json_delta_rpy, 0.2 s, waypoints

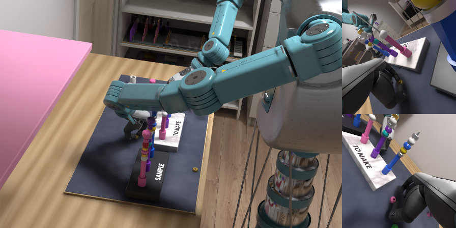R 401 -192 31, 4 1 -100, 95 30 4, 17, tips 17 25 106, 17 69 107, 7 44 74. L 503 26 12, 12 -10 -99, 49 87 -3, 3, tips 18 -34 106, 18 -59 108, 7 -45 64. Base. Camera 305 1497 939, 6 -87 -49, -99 -12 10

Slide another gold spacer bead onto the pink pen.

{"right": {"thumb": {"thumb_x": 0.1, "thumb_y": -0.6, "thumb_z": -0.1}, "index": {"index_x": 0.0, "index_y": 0.1, "index_z": -0.1}, "middle": {"middle_x": 0.0, "middle_y": 0.0, "middle_z": 0.1}}, "left": {"position": {"x": 0.0, "y": 0.0, "z": 14.5}, "grip": 0.00, "thumb": {"thumb_x": 0.6, "thumb_y": -1.2, "thumb_z": -0.5}, "index": {"index_x": 0.3, "index_y": 3.4, "index_z": -1.5}, "middle": {"middle_x": 0.0, "middle_y": 0.0, "middle_z": -0.1}}, "base": {"forward": -0.1, "left": 0.1, "turn_left": 0.0}}
